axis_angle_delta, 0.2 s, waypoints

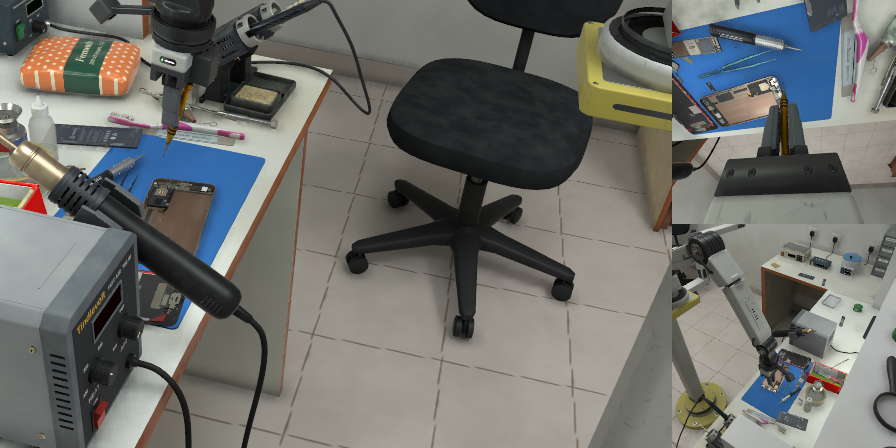R 615 -16 96, 11 0 -99, -2 -100 0, 9. Camera 297 784 581, 11 -80 -59, -97 -21 11

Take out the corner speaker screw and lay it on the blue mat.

position: 0.9 0.0 0.2; rotation: -0.03 0.99 0.12 8.8; gripper: 0.0
